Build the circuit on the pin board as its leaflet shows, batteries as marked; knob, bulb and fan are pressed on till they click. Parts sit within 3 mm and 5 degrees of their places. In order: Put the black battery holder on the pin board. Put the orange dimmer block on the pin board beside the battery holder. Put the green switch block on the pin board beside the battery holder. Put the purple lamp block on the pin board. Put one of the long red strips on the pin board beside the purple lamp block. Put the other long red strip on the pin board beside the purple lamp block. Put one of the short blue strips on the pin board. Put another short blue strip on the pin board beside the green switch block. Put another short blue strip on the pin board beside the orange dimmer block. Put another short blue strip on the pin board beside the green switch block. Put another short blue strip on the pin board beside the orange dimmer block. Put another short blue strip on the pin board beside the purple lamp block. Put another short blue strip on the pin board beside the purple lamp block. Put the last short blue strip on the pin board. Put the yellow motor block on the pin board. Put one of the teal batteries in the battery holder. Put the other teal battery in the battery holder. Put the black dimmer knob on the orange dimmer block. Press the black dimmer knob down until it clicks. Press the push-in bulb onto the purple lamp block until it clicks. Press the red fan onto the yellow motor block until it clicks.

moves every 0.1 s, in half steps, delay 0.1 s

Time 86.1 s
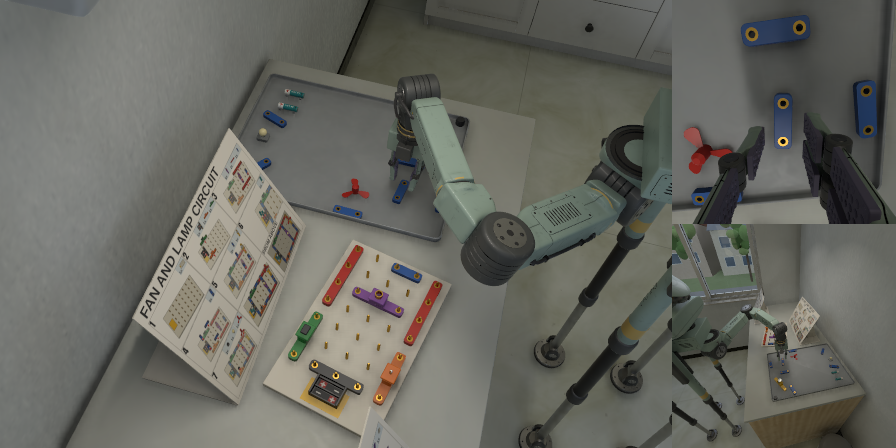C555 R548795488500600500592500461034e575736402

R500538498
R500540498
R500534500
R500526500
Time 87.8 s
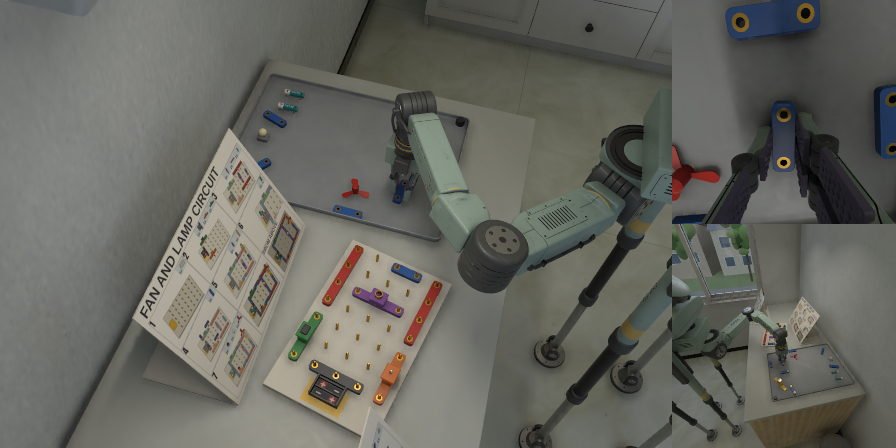C555 R548806487500600500592500461019e574741401

R500488500
R500478500
R500466500
R500460500
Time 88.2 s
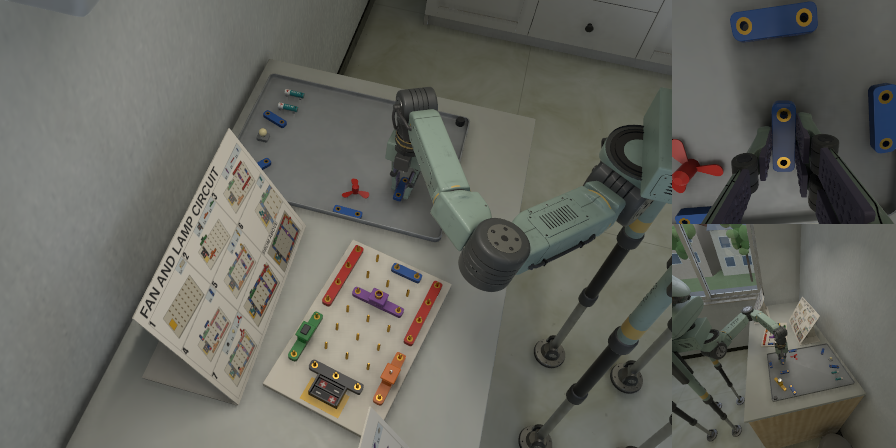C555 R548802487500600500592500461019e574740401

R500472500
R500490500
hold
hold
R492476485
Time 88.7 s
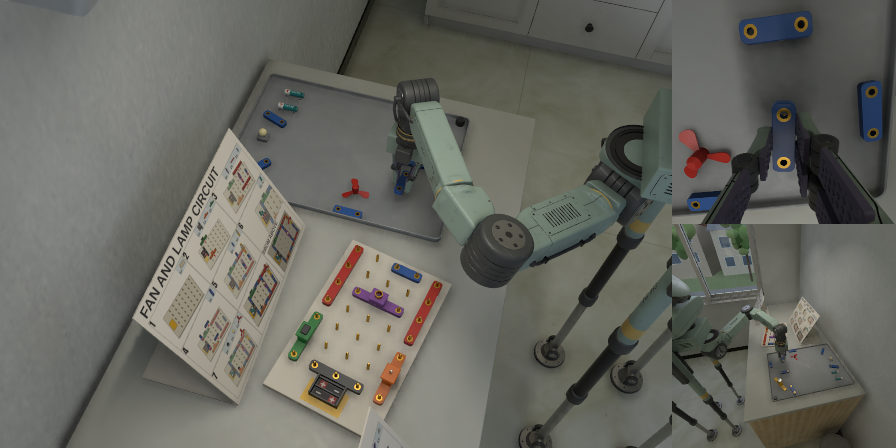C555 R548797487500600500592500461019e575737401

R484454467500498500500
R471458439500482500500
R458476413500464500500
R451490401500456500500
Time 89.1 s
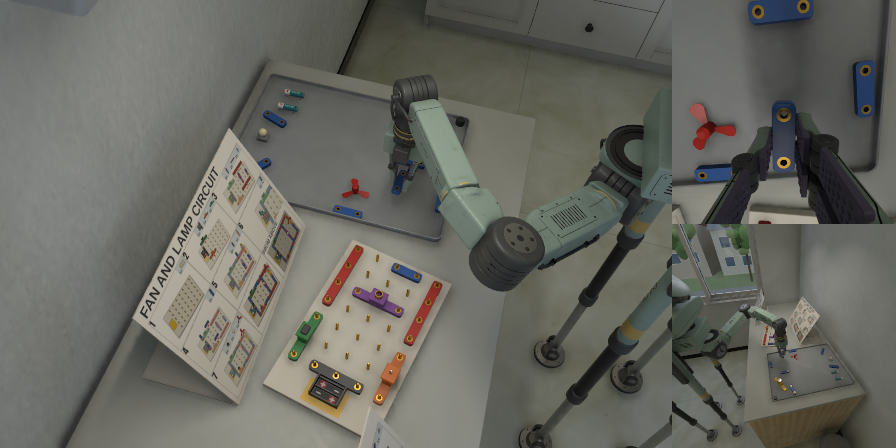C555 R544790480500600500594500466019e579734397

R451494399500456500500
R451494401500456500500
R451496399500456500500
R451496399498456500500
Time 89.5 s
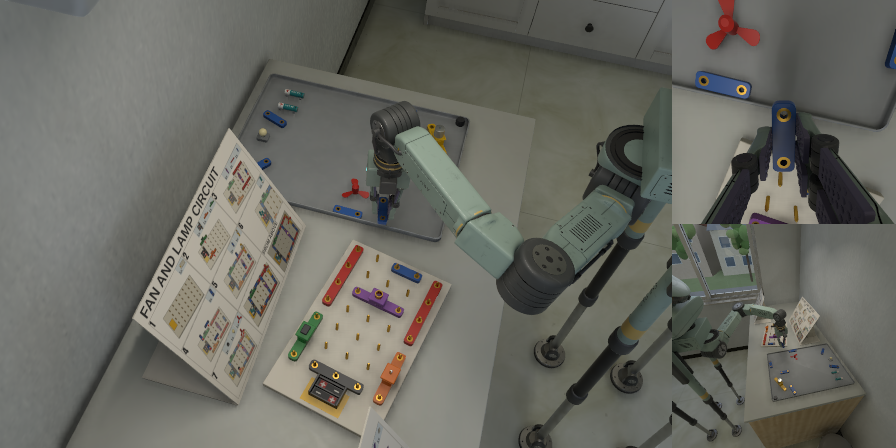C555 R534789459500600501600500498019e589734387

R451496399498456500500
R451494401498456500500
R451494399498454500500
R451496401498456500500
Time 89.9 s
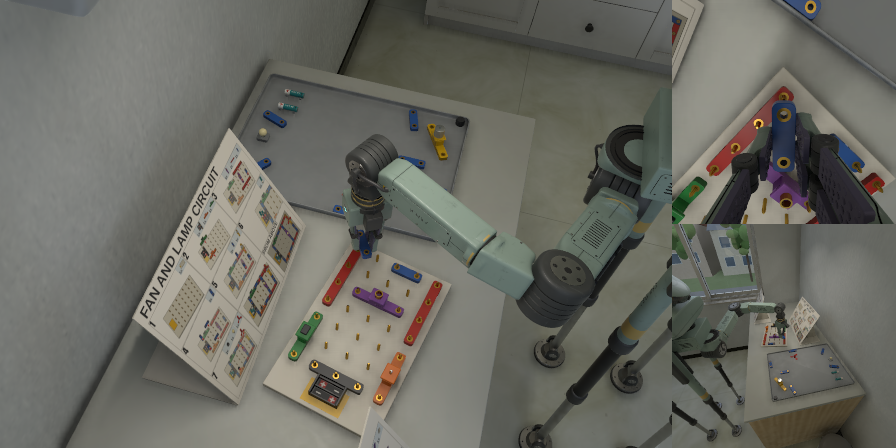C555 R523787437501600500595499532019e595734382

R451496399499456502500
R449496399499456502500
R449496401498456500500
R450494403498456500500
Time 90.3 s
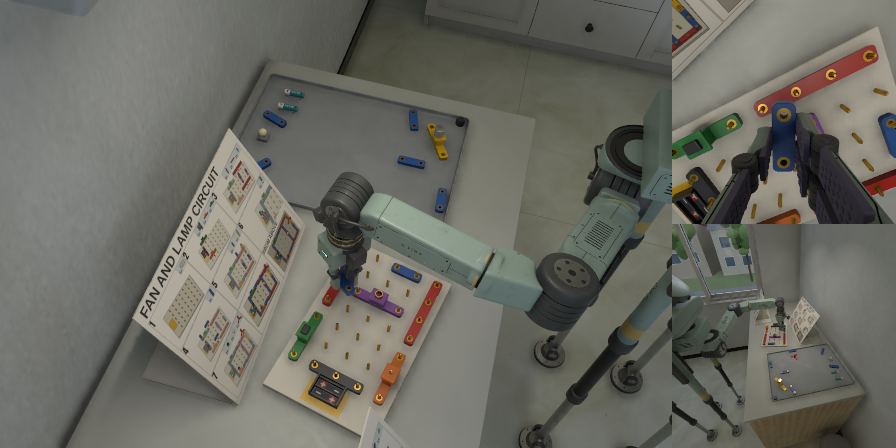C555 R513787414500600500579499561019e596734381

R451496401498456500500
R451502401499458502500
R452514407499462502500
R465536434499478502500
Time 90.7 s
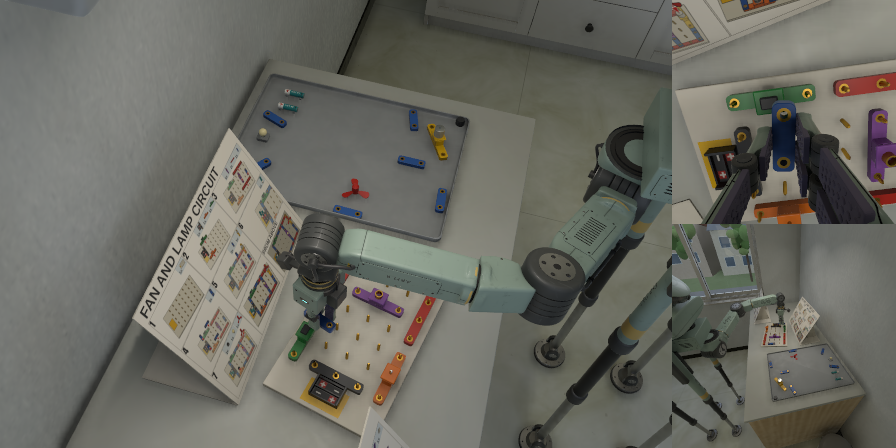C555 R502786393501600501555499584019e591736385

R479552466
R490538486498500500500
R498514499
R499500502
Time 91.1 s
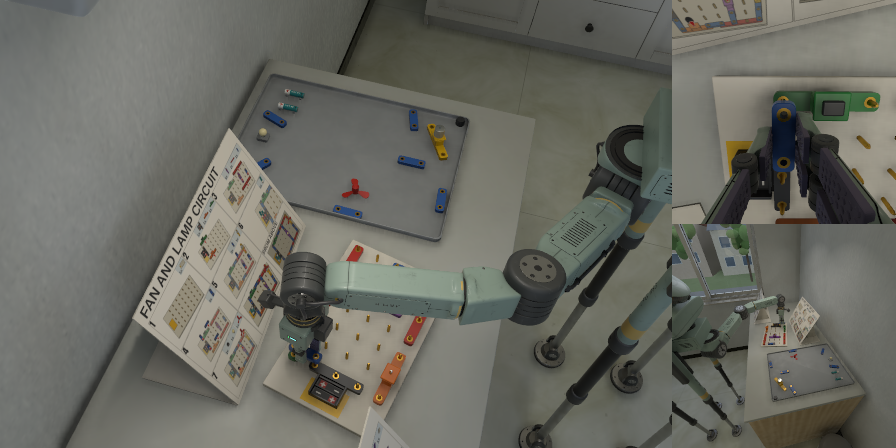C555 R497794383501600500546500589019e587741387

hold
R498502500
R498508500
R496512501
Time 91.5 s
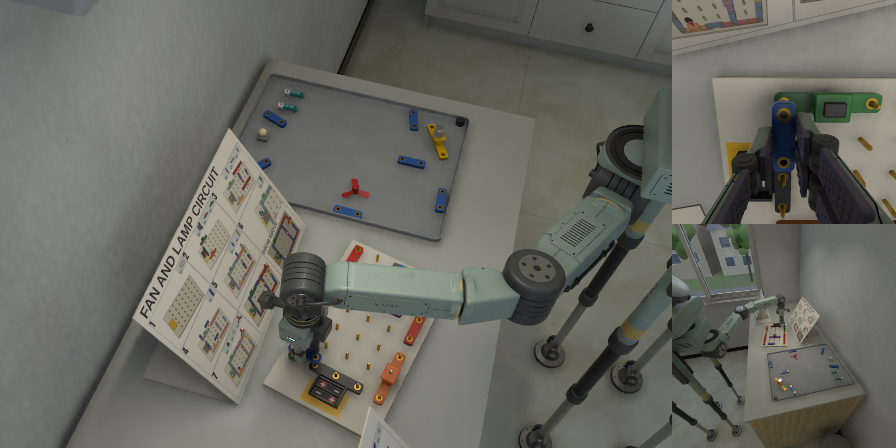C555 R497794383500600500546500589019e587741387

R498514500
R500514500
R500514500
R500514500
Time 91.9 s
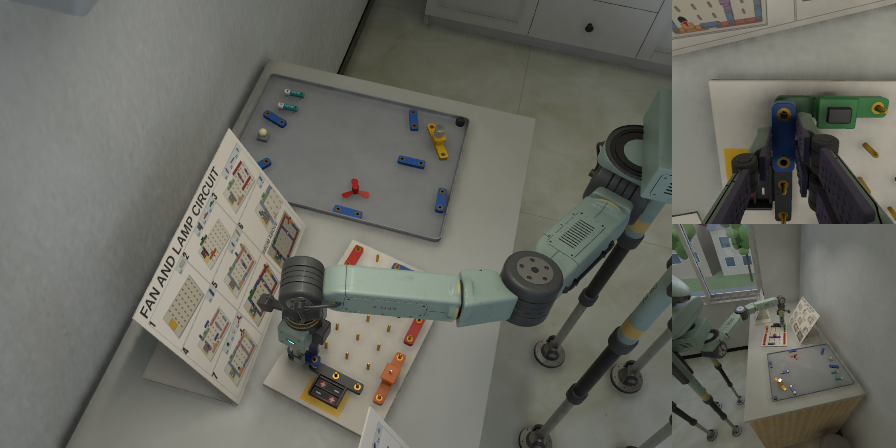C555 R497797383500600500546500589019e586742387

R499516502
R500514500
R500508500
hold
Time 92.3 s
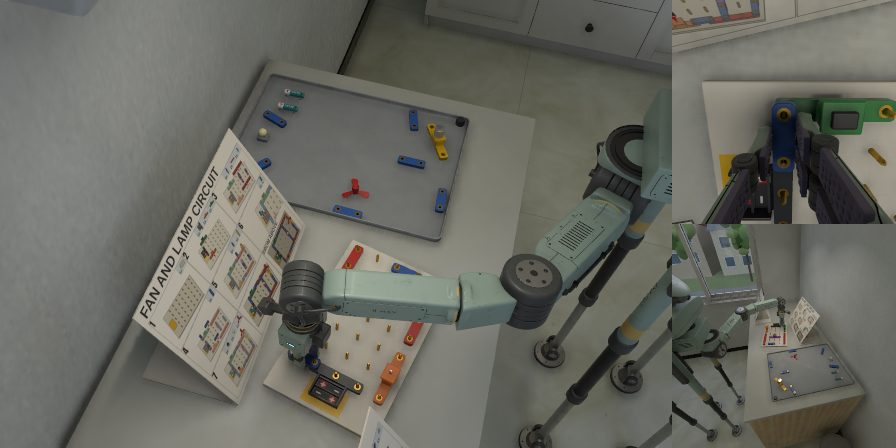C555 R497800383500600500546500589019e587744386

hold
R498500500500500500510
R498498500500500500507
R500492500
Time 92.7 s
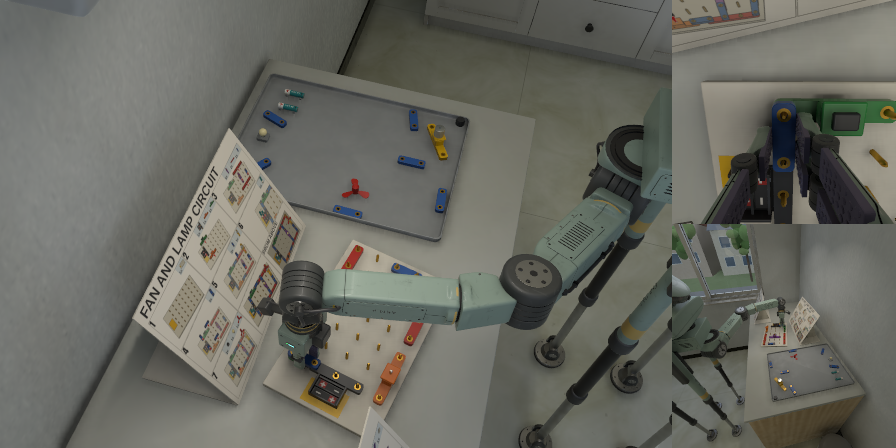C555 R496800383500600500546500589022e587744386

R502482500
R500458502
R502438508
R511440536
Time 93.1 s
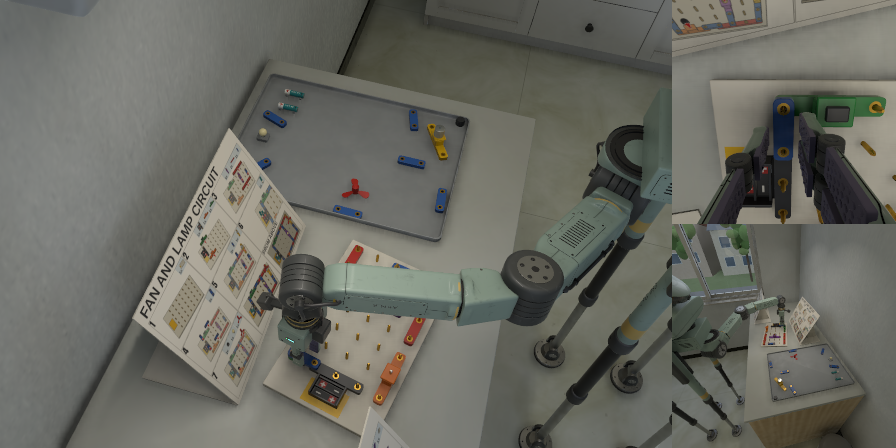C555 R497794383500600500546500589026e586741387

R522454567500498500508
R529476586500496500500
R532492597500496500500
R534504599502496500500
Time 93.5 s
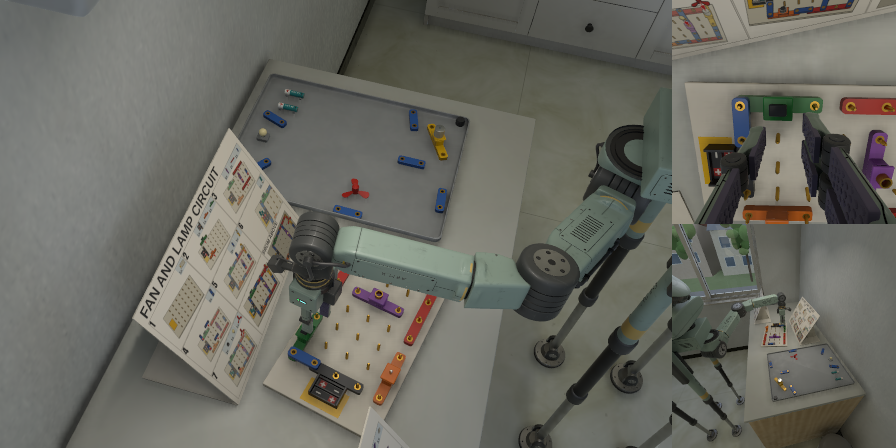C555 R501786398500600499545501589035e590735386

R535504601502496500500
R534502599502496500500
R534504599501496498500
R534504599501494498500e490498509
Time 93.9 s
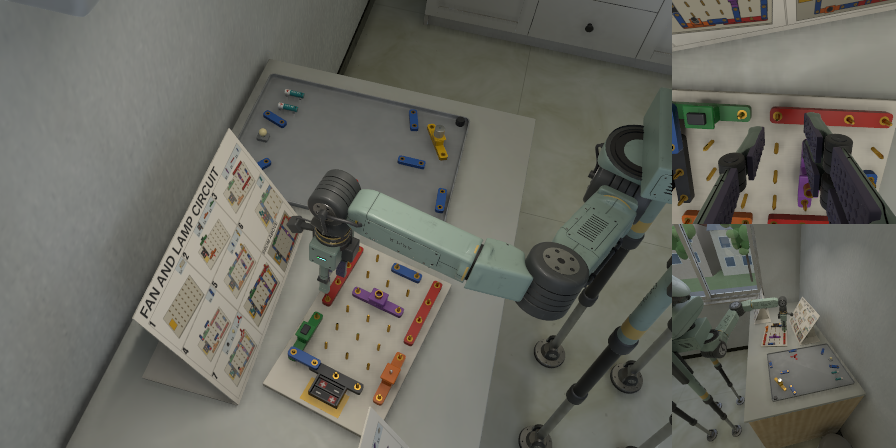C555 R509786420500600500542501591034e592732385

R535504601
R536504598500496500500
R538504598500496500500
R538502596502496500500
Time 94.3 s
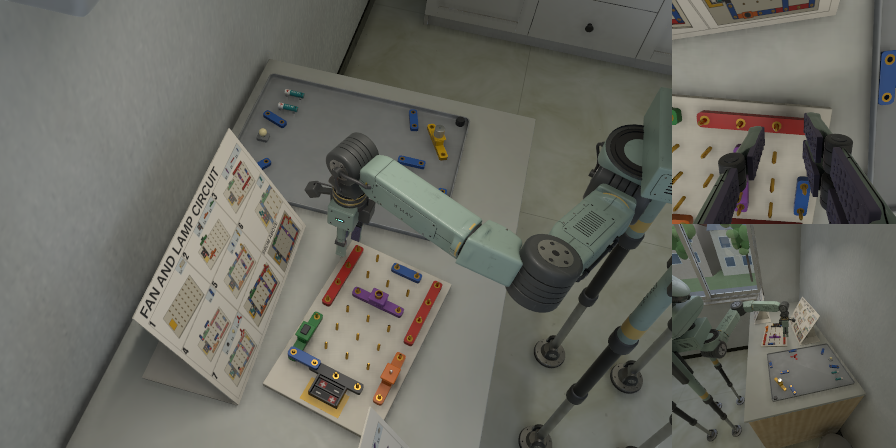C555 R517787441500600499539501592034e590731387

R541502599502496500500
R540504595502496500500
R542504597502496500500
R542504595502496500500
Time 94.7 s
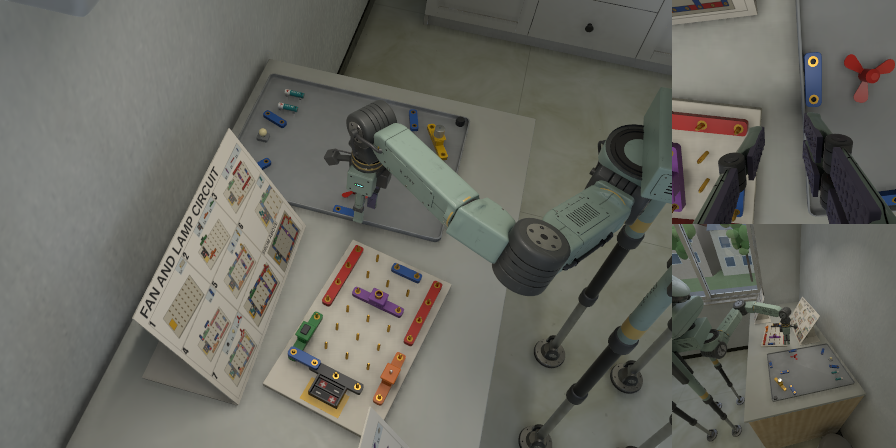C555 R525788462500600500536500593034e585728393

R544504596500496500500e462508540
R545504592500496498500e458524539
R547504591501496498500e461514544
R551504590502496500500e467498551
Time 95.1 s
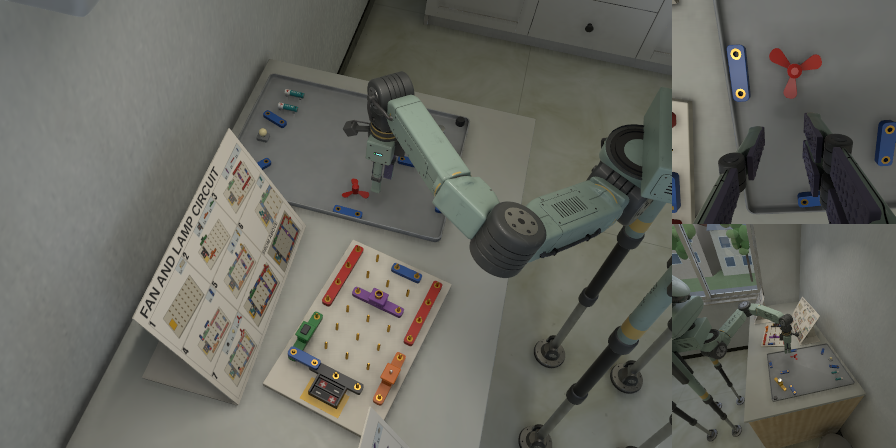C555 R535789483500600500533500594034e578729401

R555504590500496500500
R558506587500496500500
R556510579502496500500
R545522559502496500500
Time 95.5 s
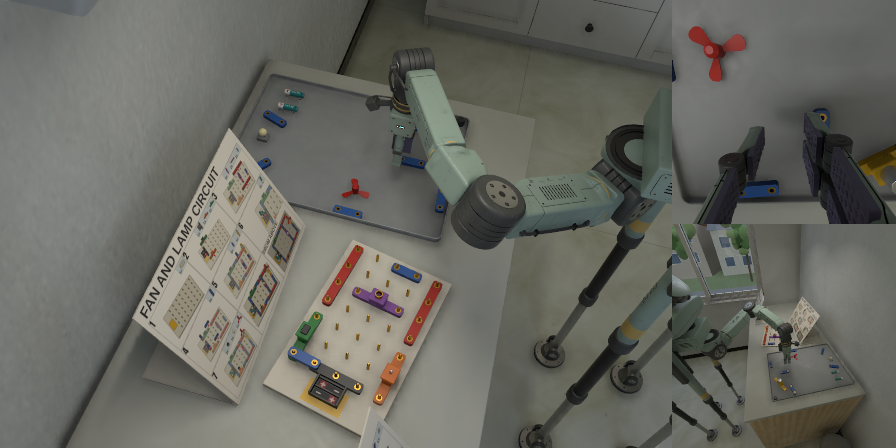C555 R547790502500600499530501595034e571727413

R535534541
R517524520
R506508507
hold
